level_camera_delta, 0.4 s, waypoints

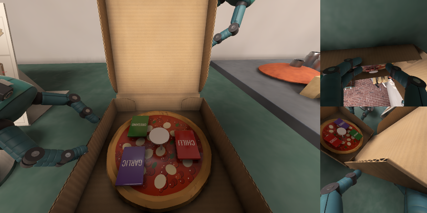R 116 35 359, -59 81 -3, -54 -36 76, 55, tips 0 -37 145, 12 35 147, -12 36 147. L -144 170 134, 68 72 13, -2 -16 99, 52, tips 0 36 145, 12 -35 146, -12 -33 146. Base. Head -1 38. Camera 234, 0 62 79, 100 0 0

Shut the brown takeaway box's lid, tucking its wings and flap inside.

R498490456512488497501t500500500i500500500m500498500 L496505502502501501505t500500500i500500500m500489503
